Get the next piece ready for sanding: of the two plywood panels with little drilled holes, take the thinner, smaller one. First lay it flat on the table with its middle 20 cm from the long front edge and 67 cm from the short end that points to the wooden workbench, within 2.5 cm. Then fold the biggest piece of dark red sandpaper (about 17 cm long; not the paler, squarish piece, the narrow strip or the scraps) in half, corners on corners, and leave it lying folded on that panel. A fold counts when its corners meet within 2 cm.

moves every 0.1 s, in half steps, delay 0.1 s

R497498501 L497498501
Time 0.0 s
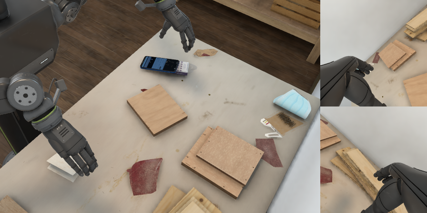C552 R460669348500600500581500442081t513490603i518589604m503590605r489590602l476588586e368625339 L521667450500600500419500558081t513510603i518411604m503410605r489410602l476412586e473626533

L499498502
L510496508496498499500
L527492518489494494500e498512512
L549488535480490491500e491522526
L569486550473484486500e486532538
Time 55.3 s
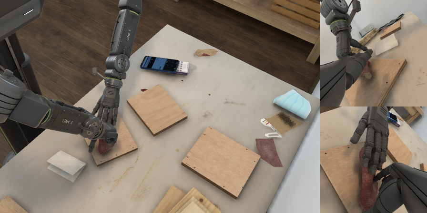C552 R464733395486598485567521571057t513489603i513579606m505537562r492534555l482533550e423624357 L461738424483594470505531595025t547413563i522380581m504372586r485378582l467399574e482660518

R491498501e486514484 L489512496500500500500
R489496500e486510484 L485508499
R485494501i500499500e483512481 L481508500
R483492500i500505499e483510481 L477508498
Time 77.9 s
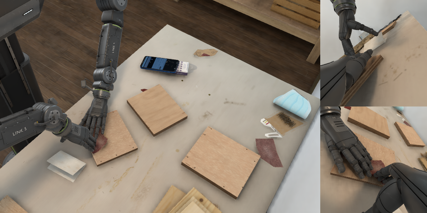C552 R443734396479598506598520507081t513489603i518589604m503589605r489590602l476588586e385653340 L451750421488592462506539592025t547413563i522380581m504372585r486378582l466395570e464676519

R496526501 L498484506
R496526501 L495476513506496502500
L492474523508490501500r500508507
Rm501503502 L486480538508486501500r501505504
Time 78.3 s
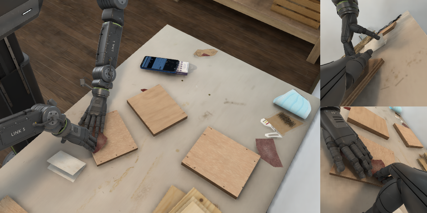C552 R443735396483598506598517507081t513489603i518588605m503588604r490589602l476588586e384654340 L450748421488592463505538592025t547413563i522380581m504372585r482384588l466395570e466675519

L482488544506484502500r502502501
Ri499503499m500505503 L480500544504482501500r503499500
Rr500502499 L481510536502482501500r503498498
Rm500506503 L487520525498486499500r503497497
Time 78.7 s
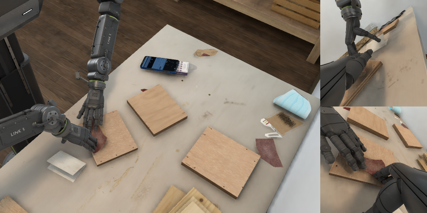C552 R444735396483598505598516506081t513489603i518588605m503587604r490589602l476588586e384655340 L448745428491593465497535594025t547413563i522380581m504372585r483386589l466395570e461674527

Ri500503499 L490524516496490499500r502497497
Rm501507502 L497526509r501497497
Rr500499500 L498524506r501498498
Rm501508502 L501518503m499500501
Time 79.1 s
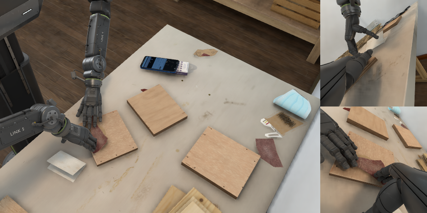C552 R443735396484599505599516506081t513489603i517590604m503587605r490591602l476588586e384655340 L446748431493593463491536593025t547413563i522380581m504371585r485380583l466395570e451676531

hold
Rm501509501 Lm498503504
Ri500499500 Lm498504505
Rm501509500 Lm498505506
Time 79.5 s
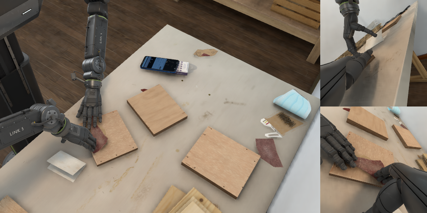C552 R443735396484599505599515506081t513489603i517591604m503588606r490590602l476588586e384655340 L445750432494593463491537593026t547413563i522380581m505368582r485377580l466395570e449677531

Rm500510500 Lr501503504
Rm500510499 Lm497505506
Lm497506506r501504505
Lm497506506
Ri500499501 Lm497506506r501504505
Rm500510500 Lr501505505
